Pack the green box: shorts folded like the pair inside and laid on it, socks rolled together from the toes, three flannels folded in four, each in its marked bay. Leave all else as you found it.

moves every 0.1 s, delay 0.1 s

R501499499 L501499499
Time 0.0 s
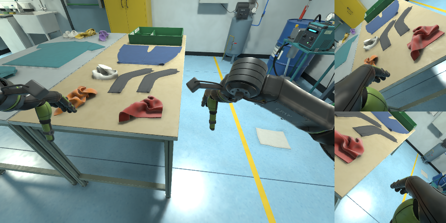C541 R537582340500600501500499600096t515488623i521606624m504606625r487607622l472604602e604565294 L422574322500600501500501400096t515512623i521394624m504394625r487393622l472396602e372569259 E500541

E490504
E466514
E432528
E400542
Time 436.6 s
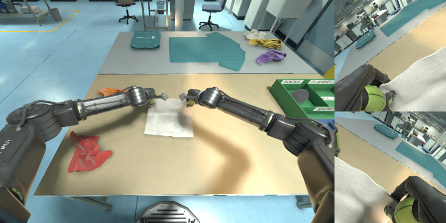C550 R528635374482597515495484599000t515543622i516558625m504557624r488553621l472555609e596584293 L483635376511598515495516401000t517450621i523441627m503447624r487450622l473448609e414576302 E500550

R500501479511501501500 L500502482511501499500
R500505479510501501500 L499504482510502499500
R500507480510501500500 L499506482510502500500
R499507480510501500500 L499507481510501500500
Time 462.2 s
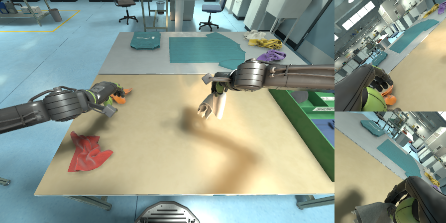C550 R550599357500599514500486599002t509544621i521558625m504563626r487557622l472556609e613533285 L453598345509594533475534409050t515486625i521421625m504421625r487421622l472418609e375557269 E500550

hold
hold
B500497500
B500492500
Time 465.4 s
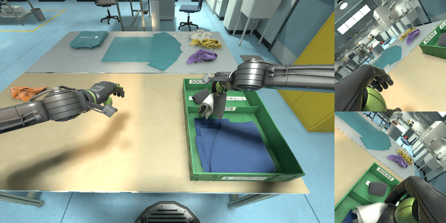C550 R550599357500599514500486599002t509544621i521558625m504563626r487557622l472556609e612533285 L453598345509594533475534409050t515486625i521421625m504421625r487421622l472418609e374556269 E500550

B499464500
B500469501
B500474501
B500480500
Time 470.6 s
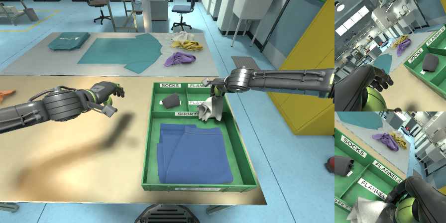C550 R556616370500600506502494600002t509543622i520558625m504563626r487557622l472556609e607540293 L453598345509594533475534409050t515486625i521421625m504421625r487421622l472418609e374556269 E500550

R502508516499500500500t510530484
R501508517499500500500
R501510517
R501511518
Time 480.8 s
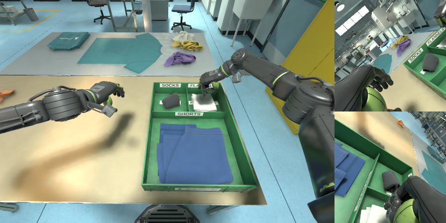C550 R548621380499600500403499523000t521544580i518548625m506543574r490540566l478538560e587561305 L453598345509594533475534409050t515486625i521421625m504421625r487421622l472418609e375556269 E500550

R501499498500499500500
hold
hold
hold
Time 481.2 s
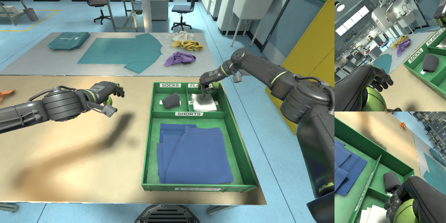C550 R548621380500600500402499519000t521544580i518548625m506543574r490540566l478538560e586561306 L453598345509594533475534409050t515486625i521421625m504421625r487421622l472418609e375556269 E500550

R500503499e497505501 L500504499e501504501
R500511498e497513501 L501511499e501512501
R500519498e496519501 L501519499e501518501
R501522499e496522501 L501522499e501521501
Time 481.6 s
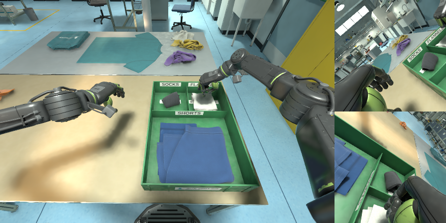C550 R548622380499600500402499519000t521544580i518548625m506543574r490540566l478538560e586561306 L453599345509594533475534409050t515486625i521421625m504421625r487421622l472418609e375556269 E500550

R501524498e496524501 L500524499e500523501
R500518498e498520501 L500518499e500520501
R500517499e498519501 L501517499e500519501
R501520499e498522501 L501519498e500522501
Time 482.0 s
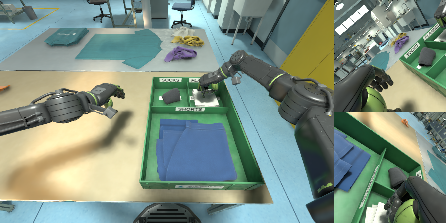C550 R548622380500600500402500519000t521544580i518548625m506543574r490540566l478538560e586561306 L453600345509594533475534409050t515486625i521421625m504421625r487421622l472418609e375556269 E500550

R501518498e499522501 L501518498e500522501
R500511498e499516501 L500511499e500516501
hold
hold
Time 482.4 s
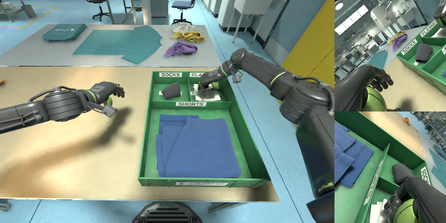C550 R548621380500600500402500519000t521544580i518548625m506543574r490540566l478538560e586561306 L453598345509594533475534409050t515486625i521421625m504421625r487421622l472418609e375556269 E500550

R501499499
hold
L501500499
R500502498
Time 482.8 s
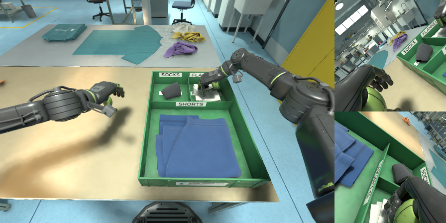C550 R548621380500600500402500519000t521544580i518548625m506543574r490540566l478538560e586561306 L453598345509594533475534409050t515486625i521421625m504421625r487421622l472418609e375557269 E500550

R500509497
R501515496
R501518496
R501516496
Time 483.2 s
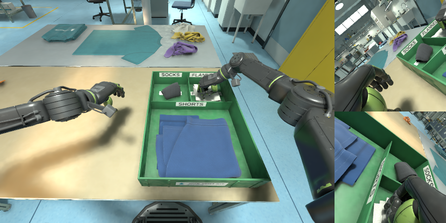C550 R548626379500600500402500519000t521544580i518548625m506543574r490540566l478538560e586563306 L453598345509594533475534409050t515486625i521421625m504421625r487421622l472418609e375557269 E500550

R500513497
R500510498
R500509499
R500507499
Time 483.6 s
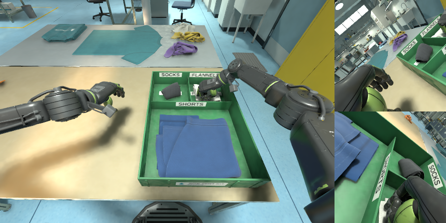C550 R548632379500600500402500519000t521544580i518548625m506543574r490540566l478538560e585567306 L453598345509594533475534409050t515486625i521421625m504421625r487421622l472418609e375557269 E500550

R500503499
hold
R501500498i499501500
hold
hold
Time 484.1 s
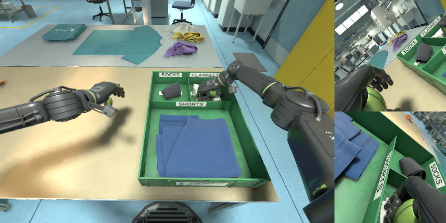C550 R548633379500600500402499519000t521544580i518547624m506543574r490540566l478538560e584568306 L453598345509594533475534409050t515486625i521421625m504421625r487421622l472418609e375557269 E500550

hold
R500502499i499503501
R500503499
R501503498
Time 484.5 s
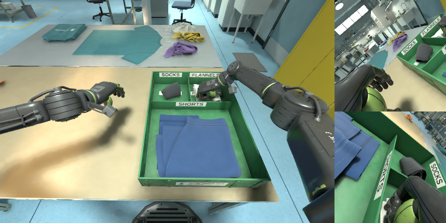C550 R548634379499600500402499519000t521544580i518546624m506543574r490540566l478538560e584568306 L453598345509594533475534409050t515486625i521421625m504421625r487421622l472418609e375557269 E500550

Ri499504501
Ri499504501
Ri499505501
hold
R500502500
R500502502
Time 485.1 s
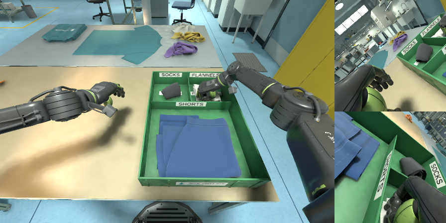C550 R548634379499600500402499519000t521544580i518546624m506543574r490540566l478538560e584569306 L453599345509594533475534409050t515486625i521421625m504421625r487421622l472418609e375557270 E500550

R499502504
R499502504
R499502504
R499502504i498507502
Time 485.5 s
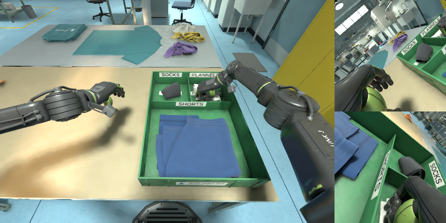C550 R547634381499600500402499519000t521544580i518545624m506543574r490540566l478538560e579569308 L453599345509594533475534409050t515486625i521421625m504421625r487421622l472418609e375557270 E500550

R499502504
R499502504
Ri498508502
hold
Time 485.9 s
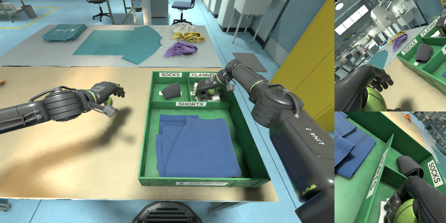C550 R547634383499600500402499519000t521544580i518546624m506543574r490540566l478538560e570569310 L453598345509594533475534409050t515486625i521421625m504421625r487421622l472418609e375557270 E500550

hold
Ri498509502
R501502498500501500500
R500502500500503500500
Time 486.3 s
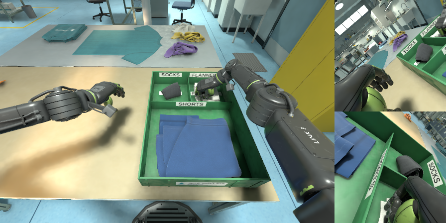C550 R547634383499600500402499519000t521544580i518546624m506543574r490540566l478538560e569569310 L453598345509594533475534409050t515486625i521421625m504421625r487421622l472418609e375557270 E500550

R500502502500505500500i498510502
R499502503500506499500
R500502503500507499500i498510502
R500502503500507500500i498510502
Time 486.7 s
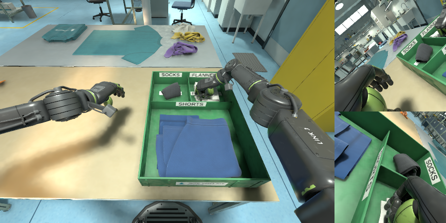C550 R547634385500600500403500525000t521544580i517547624m506543574r490540566l478538560e571569310 L453599345509594533475534409050t515486625i521421625m504421625r487421622l472418609e375557270 E500550

R500502503500507500500i498511502
R499502503500507500500
R500502503500507500500
R500502504500507500500i498509502
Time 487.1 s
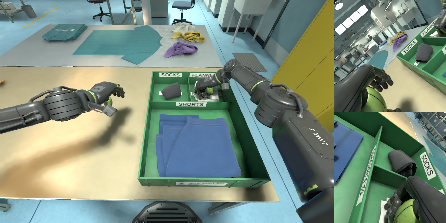C550 R546633387500600500406500535000t521544580i517548625m506543574r490540566l478538560e574569309 L453598345509594533475534409050t515486625i521421625m504421625r487421622l472418609e375557270 E500550

R500502503500506500500
R500502501
hold
hold
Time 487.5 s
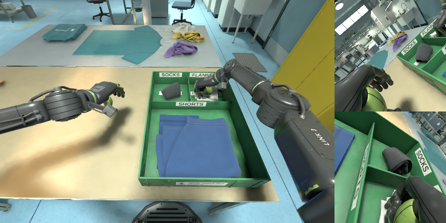C550 R546633388499600499409500542000t521544580i517549625m506543574r490540566l478538560e575569309 L453599345509594533475534409050t515486625i521421625m504421625r487421622l472418609e375557270 E500550

R501496498
R501489498500501499500
R501484498i498508501
R501482497i499503500e511489499
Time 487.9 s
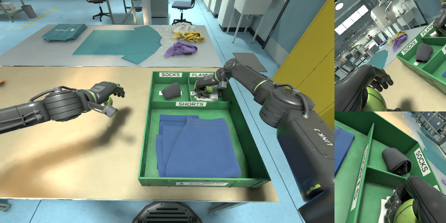C550 R546632388500600499410500543000t521544580i517551625m506543574r490540566l478538560e578568308 L453599345509594533475534409050t515486625i521421625m504421625r487421622l472418609e375557269 E500550

R501483496i500497499e510488498
R501482496501501501500i501496499
R506480496501506502500
R511479495502511502500
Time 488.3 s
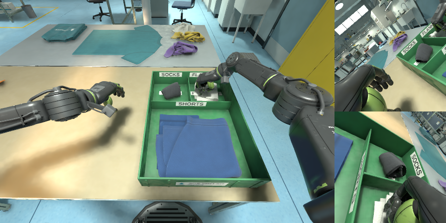C550 R546624387500600500410500544000t521544580i517548625m506543574r490540566l478538560e584562307 L453598345509594533475534409050t515486625i521421625m504421625r487421622l472418609e375557269 E500550

R513479494502514503500
R513478493502514503500
R512478494503514503500
R512478494503514503500e523482486
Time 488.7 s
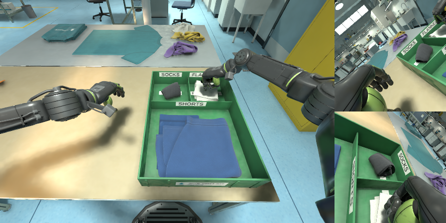C550 R550617385497600503418496558000t521544580i517548625m506543574r490540566l478538560e597557301 L453598345509594533475534409050t515486625i521421625m504421625r487421622l472418609e375557269 E500550

R512478494502515503500
R512478494502515503500
R512479494502514503500
R512480494502513503500
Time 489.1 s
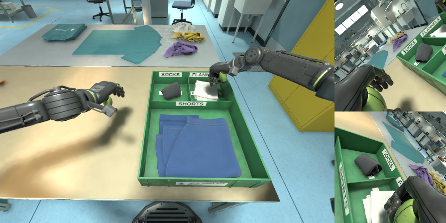C550 R555607384494600508433490573000t521544580i517548625m506543574r490540566l478538560e606549294 L453598345509594533475534409050t515486625i521421625m504421625r487421622l472418609e375557269 E500550

R507487496502509502500
hold
hold
hold
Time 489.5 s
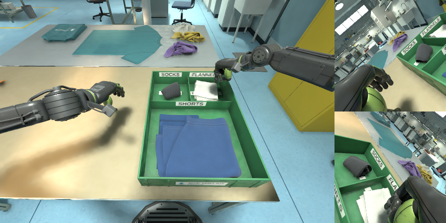C550 R559601382492599512446485583000t521544580i517548625m506543574r490540566l478538560e610545291 L453598345509594533475534409050t515486625i521421625m504421625r487421622l472418609e374557270 E500550

R500499499
R499500500
R494507506499503499500
R487515513498507499500
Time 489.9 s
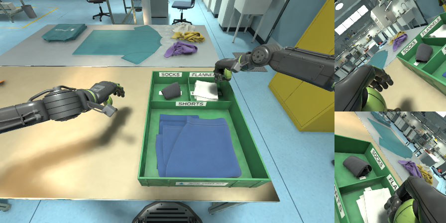C550 R558602383492599512446486583000t521544580i517548625m506543574r490540566l478538560e610545291 L453598345509594533475534409050t515486625i521421625m504421625r487421622l472418609e374557269 E500550

R484519517498509499500
R484519517498509498500
R484518517498509498500e472502519
R484519517499509499500e470503519
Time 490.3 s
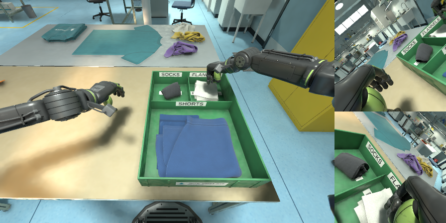C550 R552610390495600508457490590000t521544580i517548625m506543574r490540566l478538560e601546298 L453598345509594533475534409050t515486625i521421625m504421625r487421622l472418609e375557269 E500550

R485519517499509499500
R486518515499508499500
R490515509499505499500
R495513503
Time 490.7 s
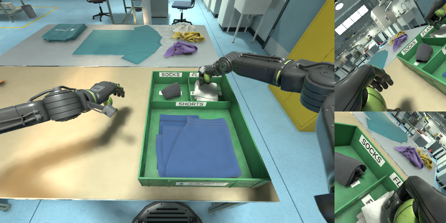C550 R545619397497600506468493594000t521544580i517548625m506543574r490540566l478538560e589549306 L453598345509594533475534409050t515486625i521421625m504421625r487421622l472418609e375557269 E500550

R498511500
R498512499
R497511499
R497512499
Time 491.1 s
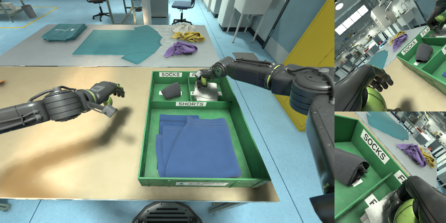C550 R544624398498600506468494595000t521544580i517548625m506543574r490540566l478538560e585552307 L453598345509594533475534409050t515486625i521421625m504421625r487421622l472418609e375557269 E500550

R497512500
R498510500
R498506499
hold
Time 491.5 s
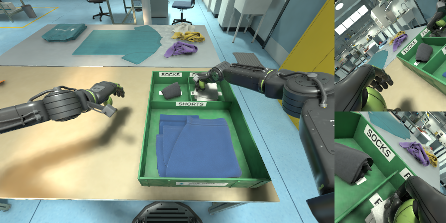C550 R543629398498600506468494595000t521544580i517548625m506543574r490540566l478538560e583556308 L453598345509594533475534409050t515486625i521421625m504421625r487421622l472418609e375557269 E500550

R500499498
hold
Ri500499500
R501500498
R501501497
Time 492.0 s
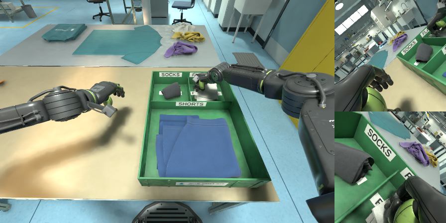C550 R543630398498600506468493595000t521544580i517548625m506543574r490540566l478538560e583556308 L453598345509594533475534409050t515486625i521421625m504421625r487421622l472418609e375557269 E500550

R502501495i499500500
R502500492
R503500491
R503500491e504493499
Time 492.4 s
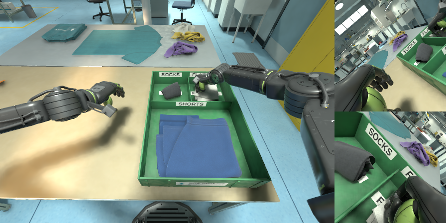C550 R543630396498600506468493595000t521544580i517548625m506543574r490540566l478538560e584556307 L453598345509594533475534409050t515486625i521421625m504421625r487421622l472418609e375557269 E500550

R502500491e503492499
R502499491e505495498
R503499490
R503499491
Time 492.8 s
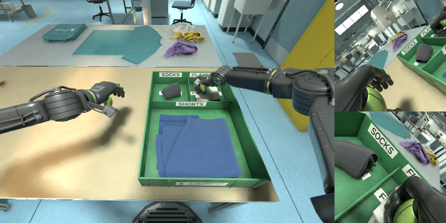C550 R544631393498600506468493595000t521544580i517548625m506543574r490540566l478538560e587553307 L453598345509594533475534409050t515486625i521421625m504421625r487421622l472418609e375557269 E500550

R502499491
R502499491
hold
R501500497
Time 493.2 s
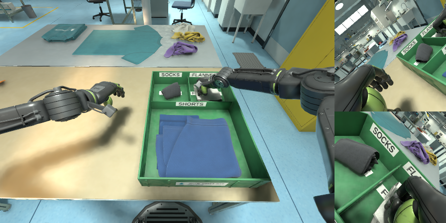C550 R545630390498600506468493595000t521544580i517548625m506543574r490540566l478538560e590551305 L453598345509594533475534409050t515486625i521421625m504421625r487421622l472418609e375557269 E500550

hold
hold
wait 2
R501490499i500499500
R501481499
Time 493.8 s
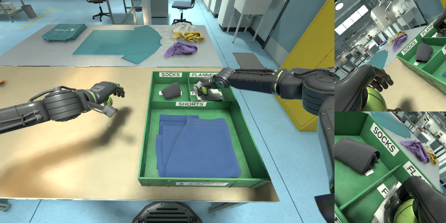C550 R545630389498600506468494595000t521544580i517548625m506543574r490540566l478538560e590551305 L453598345509594533475534409050t515486625i521421625m504421625r487421622l472418609e375557269 E500550

R501476499
R503476498
R508475494502501501500i500501500
R513474490503503501500e516481489
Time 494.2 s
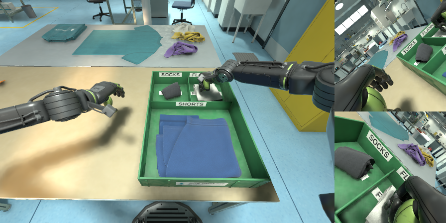C550 R546621389498600507468493595000t521544580i517547624m506543574r490540566l478538560e593546304 L453598345509594533475534409050t515486625i521421625m504421625r487421622l472418609e375557269 E500550

R516473487503503501500
R516473487503503501500
R517474487503503501500
R516473487503503501500
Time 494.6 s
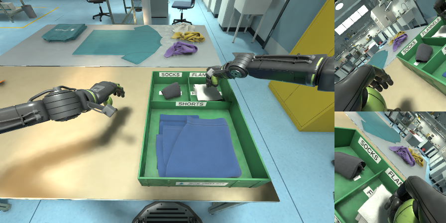C550 R551611385497599511472488595000t521544580i517548624m506543574r490540566l478538560e601539298 L453598345509594533475534409050t515486625i521421625m504421625r487421622l472418609e375557269 E500550

R516473487503503501500
R514475488503502501500e515490484
R509485492e508492490
R503494497
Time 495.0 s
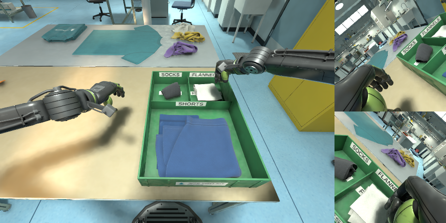C550 R558599380496598517477483596000t521544580i517548624m506543574r490540566l478538560e609534290 L453598345509594533475534409050t515486625i521421625m504421625r487421622l472418609e374557269 E500550

R500499499
hold
hold
hold
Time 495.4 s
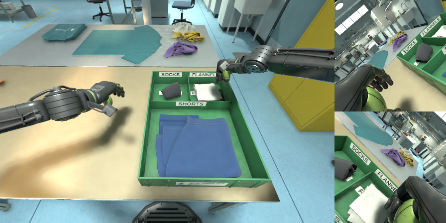C550 R559599380496599516476483596000t521544580i517548624m506543574r490540566l478538560e610533289 L453598345509594533475534409050t515486625i521421625m504421625r487421622l472418609e375557269 E500550

R500497499 L500497499
R500491499e499492501 L500491499e500491501
R500482499e500484501 L500482499e500483500
R500474499e500478500 L500475499e500477500
R500474499e500478500 L500474499e500477500
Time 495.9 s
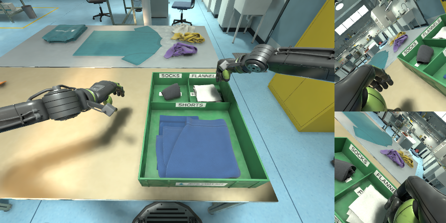C550 R559598380496599517476483596000t521544580i517548624m506543574r490540566l478538560e610533289 L453597345509594533475534409050t515486625i521421625m504421625r487421622l472418609e375556269 E500550

R500475499e499478500 L500475499e500478501
R500480499e499481501 L500480499e500482501
R500481499e499482501 L500482498e500482501
R500481499e499482501 L500481499e500482501
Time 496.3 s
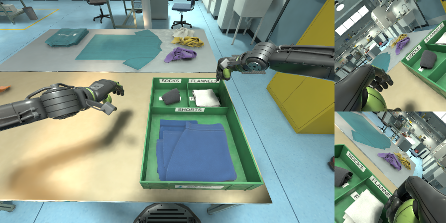C550 R559597380496599517476483596000t521544580i517548624m506543574r490540566l478538560e610531288 L453596345509594533475534409050t515486625i521421625m504421625r487421622l472418609e374555269 E500550

R500484499e499484501 L500484499e501484501
R500491498e499488502 L500490499e501487501
hold
hold
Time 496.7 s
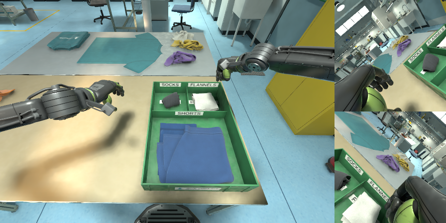C550 R559598380496599517476483596000t521544580i517548624m506543574r490540566l478538560e610533288 L453597345509594533475534409050t515486625i521421625m504421625r487421622l472418609e374556269 E500550

hold
hold
hold
R500498499t500500504i499505502m500500502
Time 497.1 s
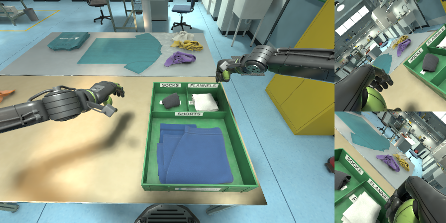C550 R559599379496599516476483596000t521544580i517548624m506543574r490540566l478538560e610533288 L453598345509594533475534409050t515486625i521421625m504421625r487421622l472418609e375556269 E500550

Rt498496523i499521505m499502515r500499508l500499502
Rt496476540i500537503m498519538r499503529l501497518
Rt495452537i503544499m498543546r498531551l498516542
Rt496450519i504536496m499552532r498558545l494552543
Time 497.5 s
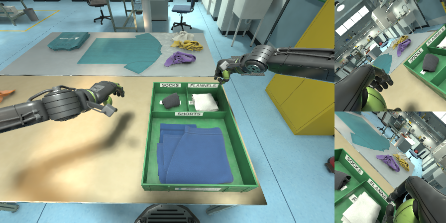C550 R559598379496599516476483596003t519539604i516568629m505546594r489538578l479536565e610533288 L453598345509594533475534409050t515486625i521421625m504421625r487421622l472418609e375556269 E500550

Rt498470504i502522496m500538512r499557523l493562523
Rt499487498i502512497m500522501r499537503l497543502
Rt500495499m500512500r500517498l500519495
Rl501507497
